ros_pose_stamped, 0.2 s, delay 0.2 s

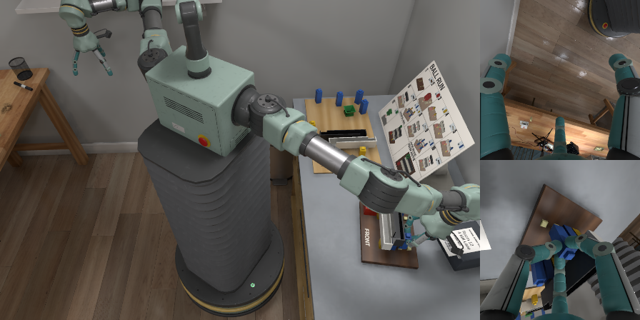R 112 -690 91, -16 35 -92, -41 83 39, 12, tips 0 -5 145, 15 8 146, -17 9 146. L 50 606 280, 0 0 -100, 0 -100 0, 142, tips 0 82 147, 71 -41 147, -71 -41 147. Base. Camera -608 -653 1170, 49 42 -77, 58 -81 -7
right_pose: {position: {x: 0.1117, y: -0.6900, z: 0.0913}, orientation: {x: 0.221, y: -0.955, z: -0.195, w: 0.041}}
right_gripper: {position: 0.0118}
right_thumb: {thumb_x: 0.0000, thumb_y: -0.0051, thumb_z: 0.1450}
right_index: {index_x: 0.0153, index_y: 0.0083, index_z: 0.1458}
right_middle: {middle_x: -0.0169, middle_y: 0.0091, middle_z: 0.1457}
left_pose: {position: {x: 0.0495, y: 0.6063, z: 0.2803}, orientation: {x: 1.000, y: 0.000, z: -0.002, w: 0.000}}
left_gripper: {position: 0.1421}
left_thumb: {thumb_x: 0.0000, thumb_y: 0.0820, thumb_z: 0.1466}
left_index: {index_x: 0.0711, index_y: -0.0411, index_z: 0.1465}
left_middle: {middle_x: -0.0711, middle_y: -0.0410, middle_z: 0.1465}
base: {forward: 0.0000, left: 0.0000, turn_left: 0.000}

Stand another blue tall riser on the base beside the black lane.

right_pose: {position: {x: 0.1116, y: -0.6887, z: 0.0897}, orientation: {x: 0.221, y: -0.955, z: -0.193, w: 0.040}}
right_gripper: {position: 0.0000}
right_thumb: {thumb_x: 0.0000, thumb_y: -0.0022, thumb_z: 0.1430}
right_index: {index_x: -0.0036, index_y: 0.0042, index_z: 0.1360}
right_middle: {middle_x: 0.0021, middle_y: 0.0041, middle_z: 0.1367}
left_pose: {position: {x: 0.0492, y: 0.6062, z: 0.2803}, orientation: {x: 1.000, y: 0.000, z: -0.001, w: 0.001}}
